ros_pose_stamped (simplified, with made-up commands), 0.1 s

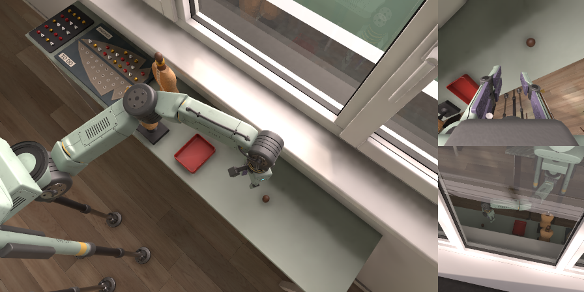R 676 -406 147, -5 5 -100, -46 -89 -2, 38. Base. Camera 435 -530 1006, 26 30 -92, 72 -70 -2
pose: {position: {x: 0.6758, y: -0.4055, z: 0.1474}, orientation: {x: -0.971, y: 0.238, z: 0.028, w: 0.017}}
gripper: {position: 0.0376}
base: {forward: 0.0000, left: 0.0000, turn_left: 0.000}

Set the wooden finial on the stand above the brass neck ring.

pose: {position: {x: 0.6887, y: -0.4526, z: 0.1064}, orientation: {x: -0.973, y: 0.229, z: 0.009, w: 0.007}}
base: {forward: 0.0000, left: -0.0001, turn_left: 0.000}
